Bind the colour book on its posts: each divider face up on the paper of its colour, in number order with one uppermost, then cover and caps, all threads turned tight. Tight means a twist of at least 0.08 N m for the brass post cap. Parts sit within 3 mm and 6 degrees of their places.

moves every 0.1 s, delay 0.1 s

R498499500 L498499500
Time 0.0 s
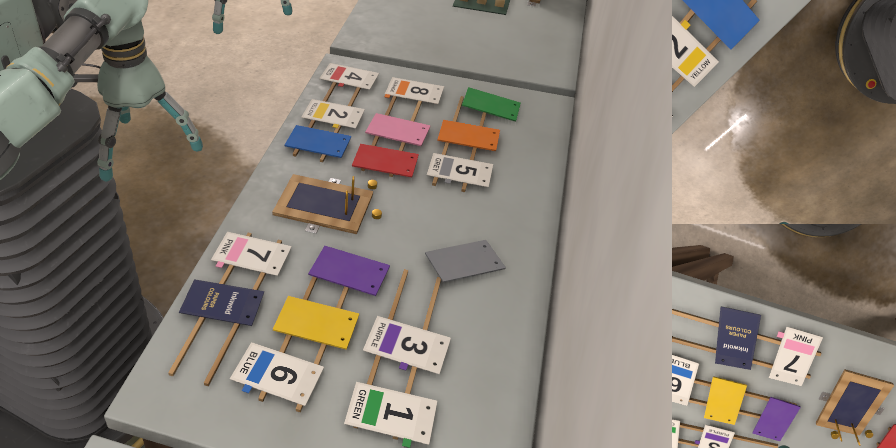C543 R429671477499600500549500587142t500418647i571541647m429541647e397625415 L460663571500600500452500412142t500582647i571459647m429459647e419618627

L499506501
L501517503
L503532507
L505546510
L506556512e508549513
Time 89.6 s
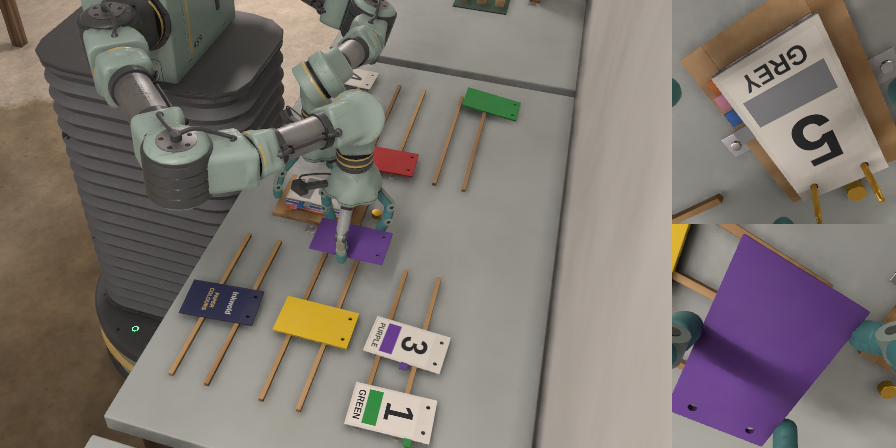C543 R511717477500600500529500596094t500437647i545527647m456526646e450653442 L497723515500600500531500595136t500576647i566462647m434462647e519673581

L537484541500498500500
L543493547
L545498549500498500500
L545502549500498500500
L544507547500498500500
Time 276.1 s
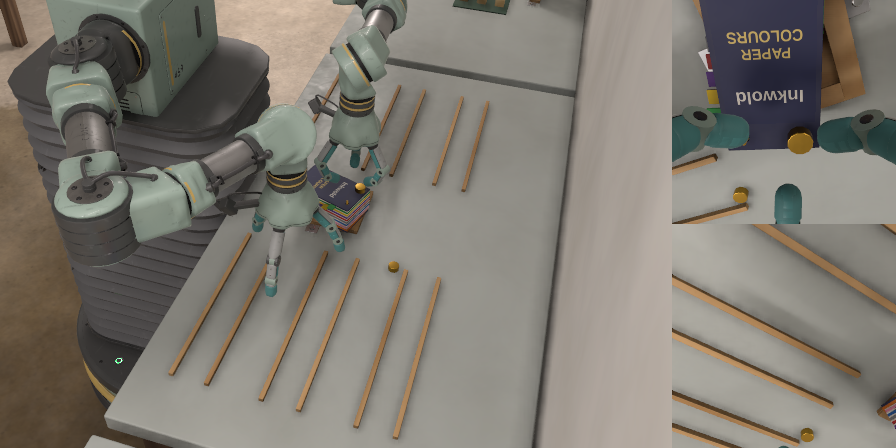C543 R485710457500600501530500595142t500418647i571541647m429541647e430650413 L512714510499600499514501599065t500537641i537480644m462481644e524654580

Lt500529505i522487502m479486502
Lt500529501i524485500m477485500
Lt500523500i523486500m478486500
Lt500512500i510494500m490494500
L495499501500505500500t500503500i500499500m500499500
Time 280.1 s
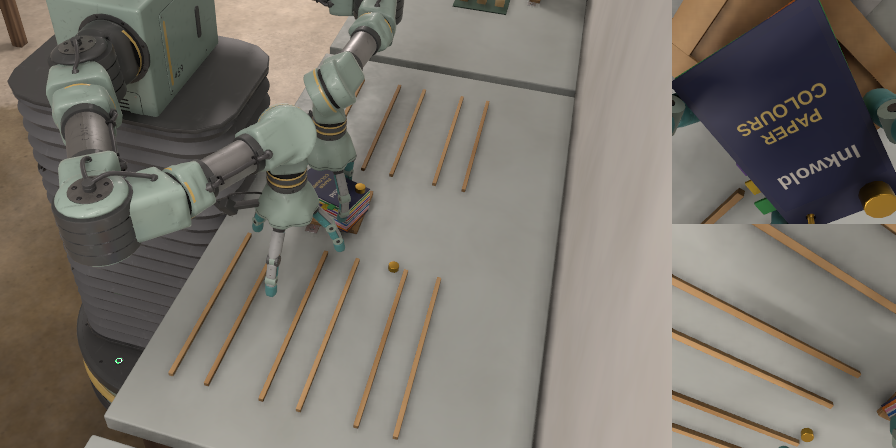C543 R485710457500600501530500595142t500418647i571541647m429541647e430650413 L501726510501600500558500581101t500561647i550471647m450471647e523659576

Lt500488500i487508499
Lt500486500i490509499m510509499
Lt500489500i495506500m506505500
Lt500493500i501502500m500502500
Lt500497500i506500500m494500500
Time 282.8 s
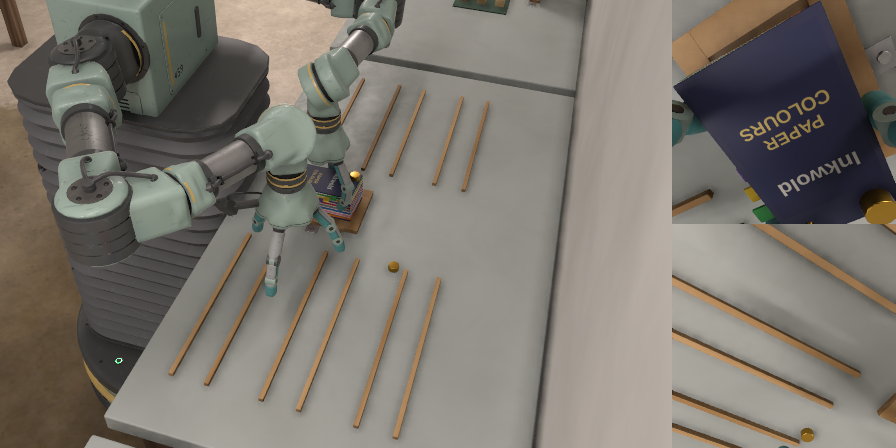C543 R485710457500600501530500595142t500418647i571541647m429541647e430650413 L499726514501600500529500596092t500559646i543472646m457470646e524663580

L495499503
L495500503
L495501502
hold
L497501501
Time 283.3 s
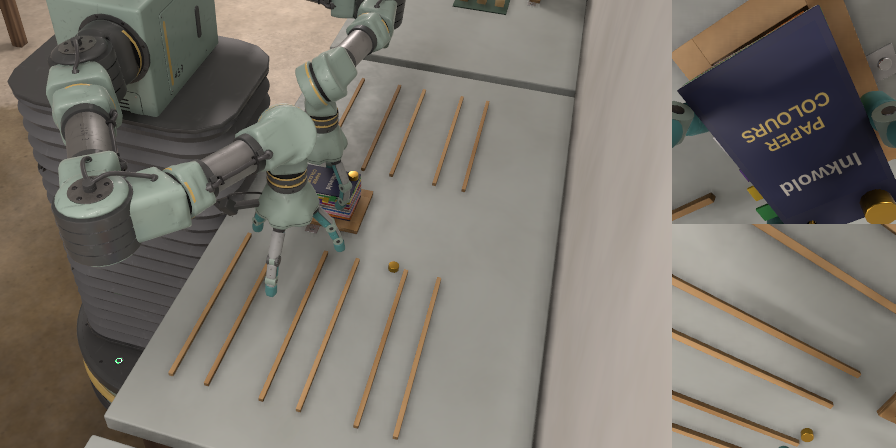C543 R485710457500600501530500595142t500418647i571541647m429541647e430650413 L498726515501600500529500596092t500558646i542472646m456470646e524663580

L498501501
hold
hold
L498500501
L497499502
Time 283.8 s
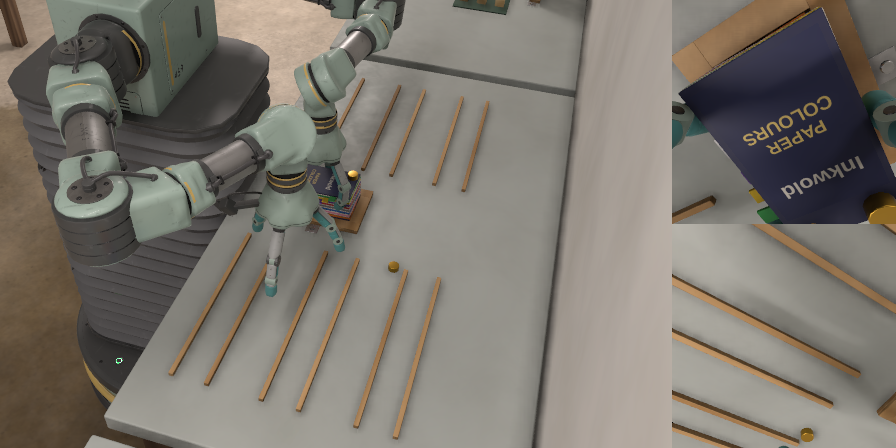C543 R485710457500600501530500595142t500418647i571541647m429541647e430650413 L497727515501600500529500596092t500559646i542472646m456471646e524663580

hold
L497500502
hold
hold
hold
L499500501t500496500i500502500m501502500
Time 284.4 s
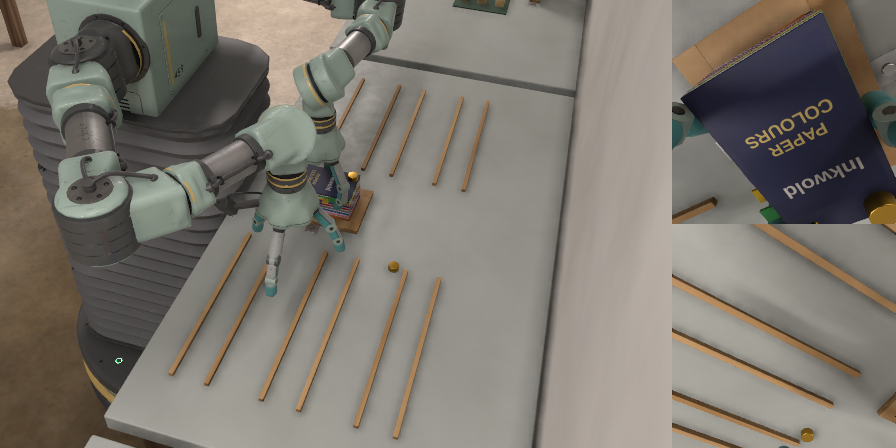C543 R485710457500600501530500595142t500418647i571541647m429541647e430650413 L497727515501600500529500596094t500561646i542471646m455471646e524663580

Lt500499500i500501500m500501500
L500499501t500501500i502500500m499500500
Lt500502500i503499500m497499500
L500497501t500503500i504498500m496498500
L500493501t500506500i512495500m491496500
L499483501t500513500i518493500m484493500
L499473501t500515500i520492500m483493500
L499465501t500509500i513495500
L499463501t500504500m494498500
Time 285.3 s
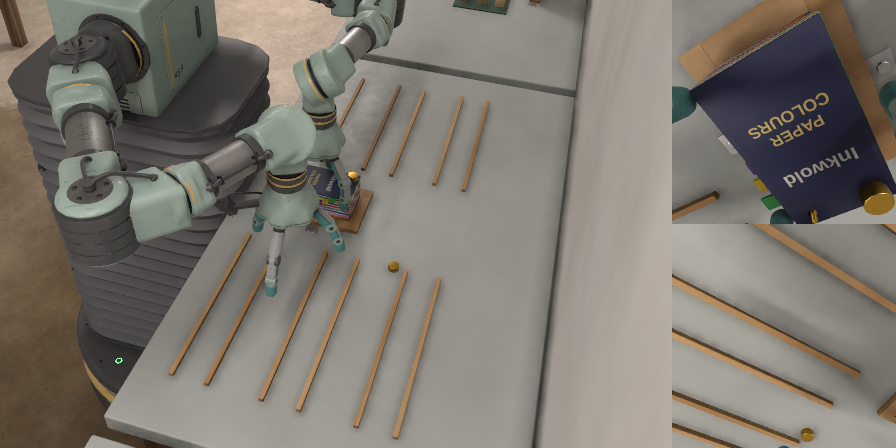C543 R485710457500600501530500595142t500418647i571541647m429541647e430650413 L497723515501600500529500596127t500574646i560464647m440464647e524661580

L499472501
Lt500499500
hold
L500497501
hold
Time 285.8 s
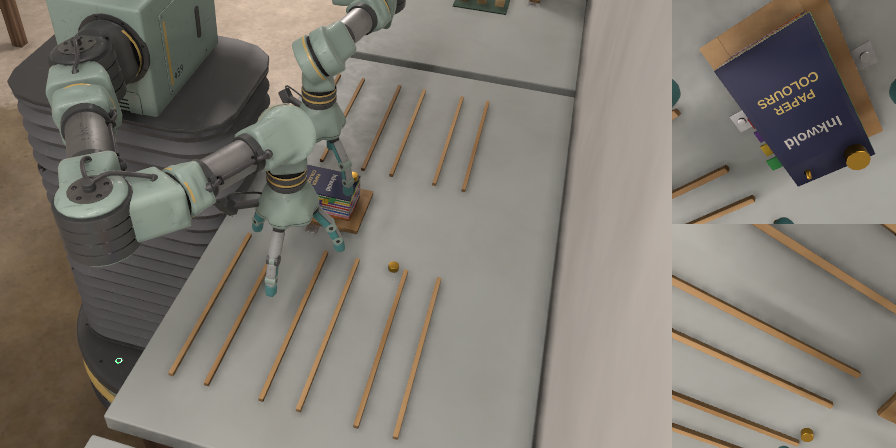C543 R485710457500600501530500595142t500418647i571541647m429541647e430650413 L497714515501600500529500596137t500576646i566461647m434462647e524655580

hold
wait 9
R507502505500478500500t500509500i493496500m507496500 L504498514t500506500i505498500m495497500
R515506508500457500500t500512500i490494500m511494500 L510498528
R522509512500437500500t500511499i491495499 L517496545i504498500
R525511513499428500500t500508499i491495499m509495499 L522496557
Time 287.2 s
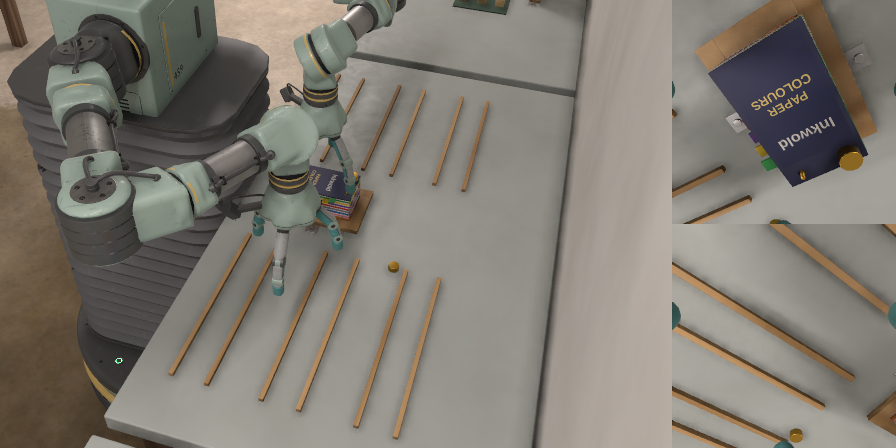C543 R487711458500600501514499599132t500426647i564537647m436537647e432650414 L498714518501600500529500596142t500581646i570460646m430459646e525654583

R526511513499425499500t500506500i491495500m509495500 L524495564
R526512513499424499500t500505500i490494500m510494500 L525495567
R526511513500424499500t500505500i490494500m510494500e530492515 L525494567
R526511513500424499500t500506500i490494500m510494500 L525494567
R526511513500424500500t500508500i490494500m510494500 L526495567
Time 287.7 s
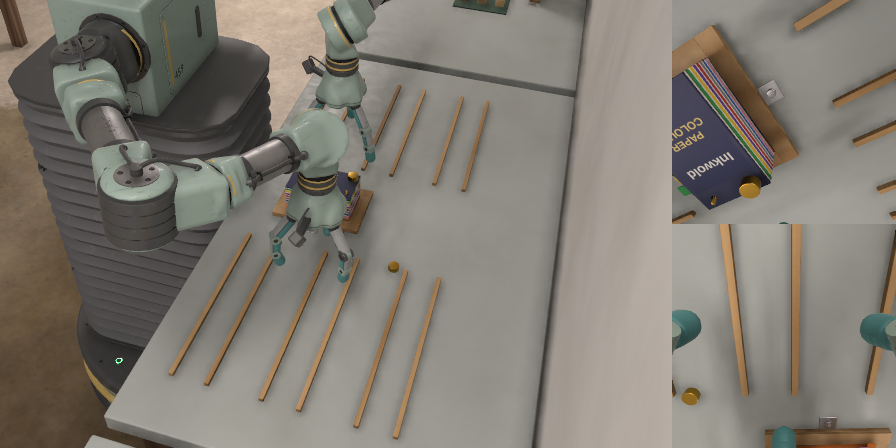C543 R498716463499600500419499559100t500438646i549528647m451528647e445647419 L509712543501600499529500596142t500583646i571459647m429459647e527652614

R526512512500424499500t500508500i490494498m510494498 L526495567
R526512513500424500500t500509500i490494494m510494494 L525495567
R526511512500424499500t500509500i490494490m510494490 L524495564
R526511513500424499500t500509500i489493488m511494488 L519495554
R526511512500424499500t500512494i490494492m510494492 L515497540
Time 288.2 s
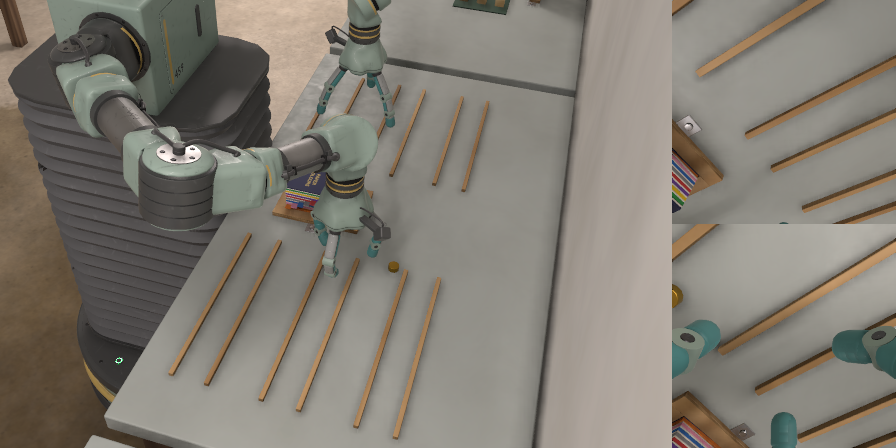C543 R509721467499600500407499463066t500451647i532518639m468518639e456646426 L519710569501600499529500596142t500583646i571459647m429459647e520650641

R526511512500424499500t500512491i490495496m510495496 L508497524
R526512511500424499500t500512488i493496499m507496499
R526512511500424500500t500511491m505497499 L501498504
R526512511500423500500t500509495
R526511512500423500500t500507498
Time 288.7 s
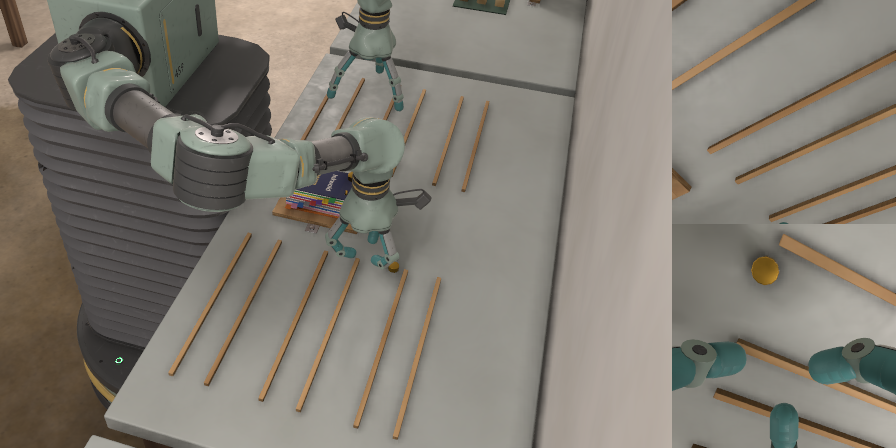C543 R520726472500600500483500401036t500470633i521512633m479512633e466645434 L522710577501600500529500596142t500583646i571459647m429459647e517650647

R525511512500424499500t500505500 L499499500
R524511512500428499500t500494502i497498498m503498498
R521510510500436499500t500502500i499500500m501500500
R515507507500455500500m499500500
hold
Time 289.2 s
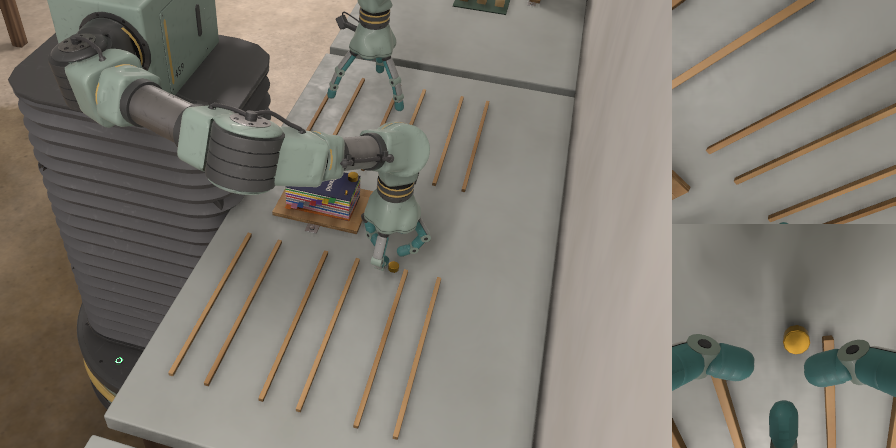C543 R529731476500600500565500424031t500472634i519511632m481511632e473646440 L522710577501600500529500596142t500583646i571459647m429459647e517650647

R502500502500490500500
Ri501500500
hold
hold
hold
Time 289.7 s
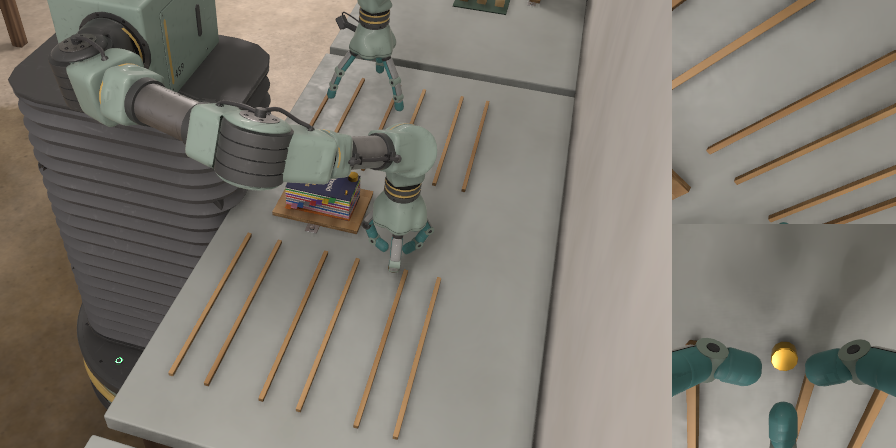C543 R531732477499600500580500440030t500477633i520511633m480511632e475646443 L522710577501600500529500596142t500583646i571459647m429459647e517650647

R499499499
L499499499
R499499498
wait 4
R498506499
R498513499
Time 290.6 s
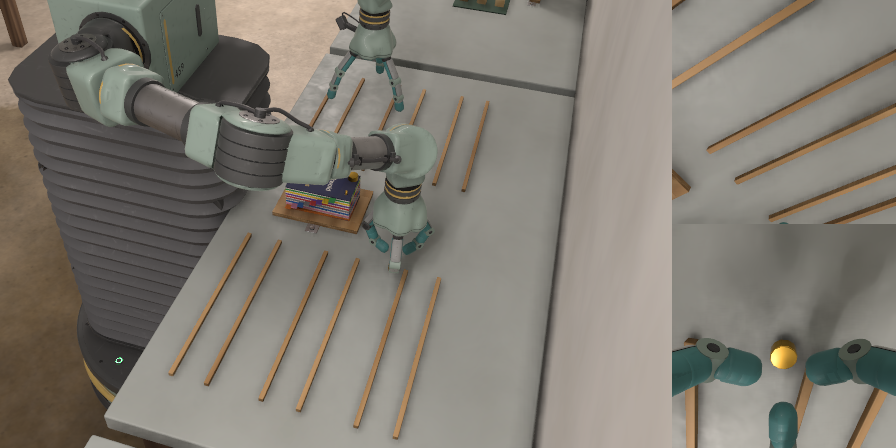C543 R531732476499600500580500440030t500477633i520511633m480511632e474647442 L522710577501600500529500596142t500583646i571459647m429459647e517650647

R498519499
R499518499
R499513500
R499507500
hold
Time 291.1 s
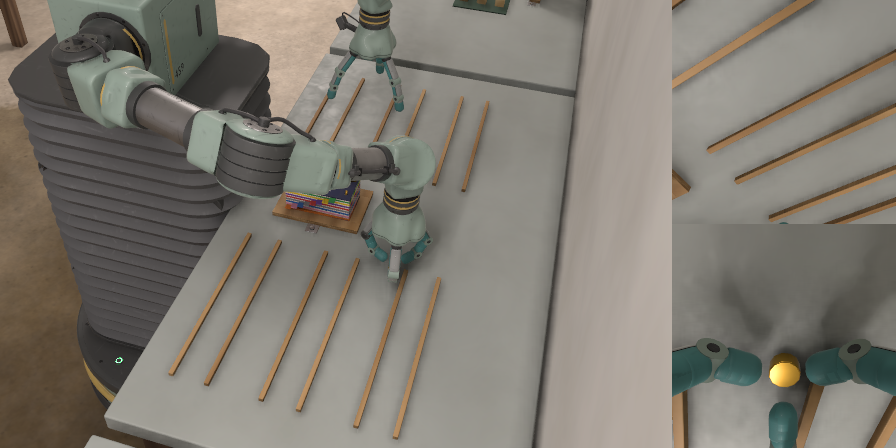C543 R531738476499600500580500440030t500477633i520511633m480511632e475651443 L522710577501600500529500596142t500583646i571459647m429459647e517650647

hold
hold
hold
Rt500505500i495498500m504498500
hold
Rt500505500i495498500m504498500
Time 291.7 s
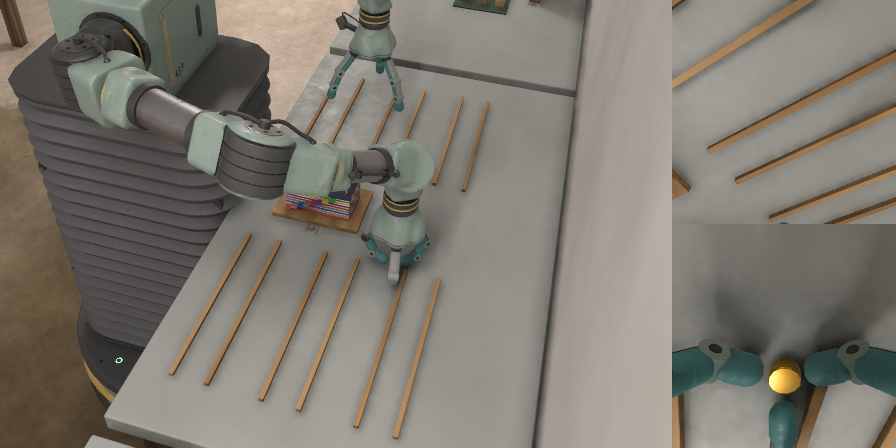C543 R531739476500600500580500440026t500479633i518510633m481510632e475651443 L522710577501600500529500596142t500583646i571459647m429459647e517650647

Rt500504500i495497500m504498500
Rt500503500i496497500m504498500
Rt500504500i495497500m504498500
Rt500499500i500500499m504498500
Rm502499500
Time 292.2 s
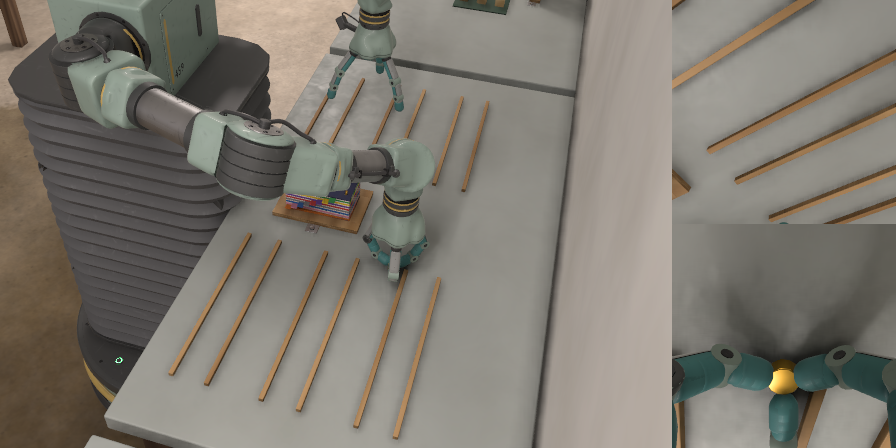C543 R531739476500600500580500440015t500484633i513508634m487507633e475651443 L522710577501600500529500596142t500583646i571459647m429459647e517650647

Rt500502498i496497497m503499498
Rt500504498i494496497m503498497
R499498500
R499496500
R498489502500499500500
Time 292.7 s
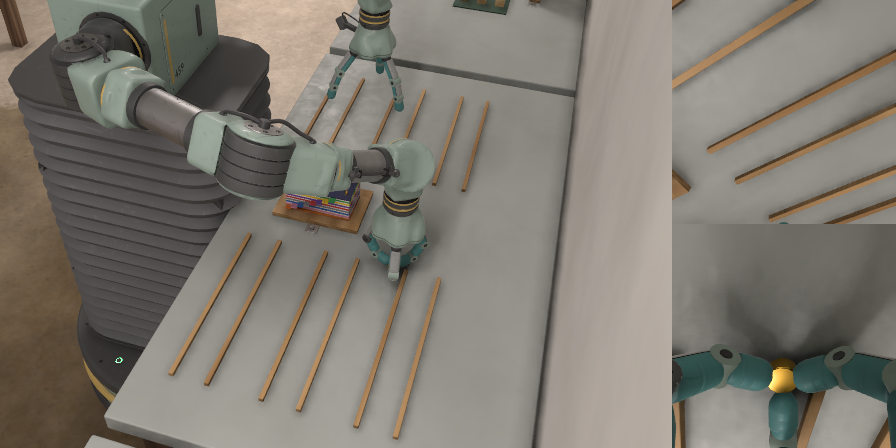C543 R531738476500600500580500440014t500484633i512508633m487507632e475651443 L522710577501600500529500596142t500583646i571459647m429459647e517650647

R495480506500497500500i496497497
R491468513500488499500m503499498
R485458521500473499500
R480452529500458500500
R476450534500449500500
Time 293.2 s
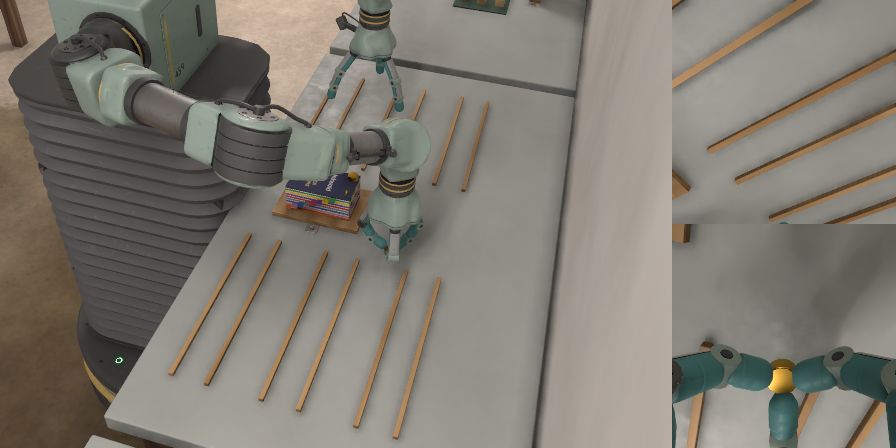C543 R527727481500600500591500459014t500484633i512508633m487507632e474642442 L522710577501600500529500596142t500583646i571459647m429459647e517650647

R473457540500445500500
R469468545500445500500i495497497m504498498
R466480549500445500500
R465490552500446500500
R469495546500453500500m503499498
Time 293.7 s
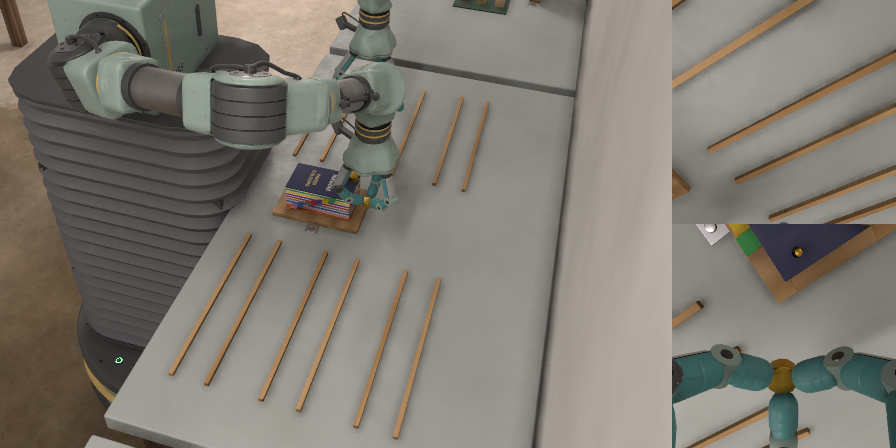C543 R516715499500600500595500531014t500484633i512508633m487507632e475631447 L522710577501600500529500596142t500583646i571459647m429459647e517650647

R475498537500463501500e511482526
R483499525500475500500e505454540
R490498513500486500500e501448540
Re498459530
Ri495497496m504498498
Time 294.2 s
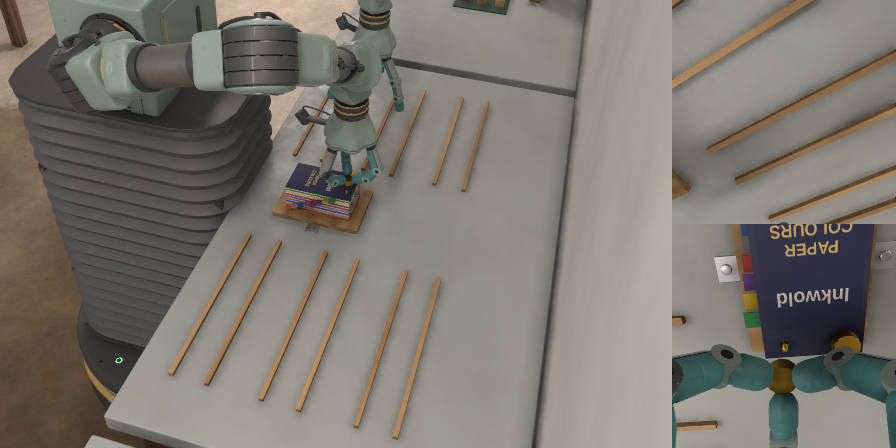C543 R510715509501600499578500563014t500484633i512508633m487507632e477617460 L522710577501600500529500596142t500583646i571459647m429459647e517650647

Rm503499498
hold
Ri495497497
R498502500
R498510502500499500500
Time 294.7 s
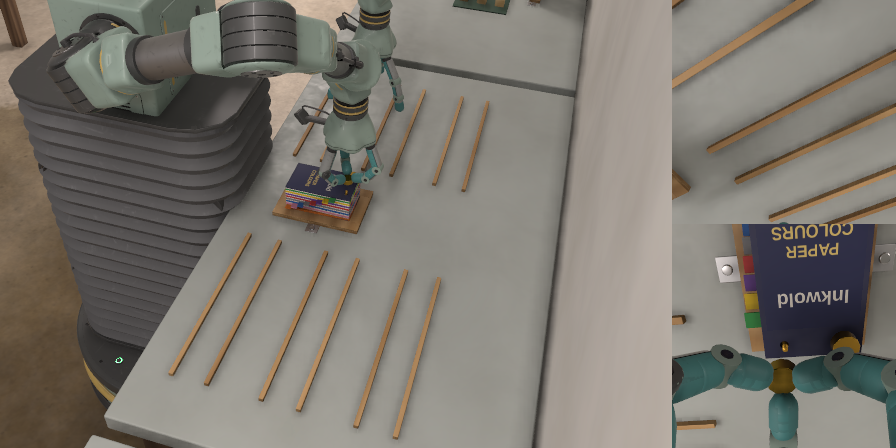C543 R510715509500600500578500563014t500484633i512508633m487507632e477616461 L522710577501600500529500596142t500583646i571459647m429459647e517650647

R498516502
R498516501
R499512500
R499508499
R498506500 L498498499
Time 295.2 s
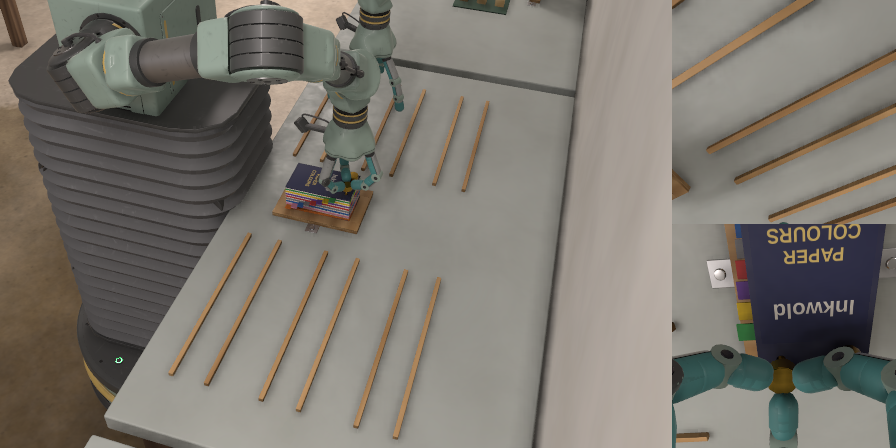C543 R510720510500600500577500563014t500484633i512508633m487507632e479619462 L522710577501600500529500596142t500583646i571459647m429459647e517650647

R498504500
R499503500
hold
hold
hold
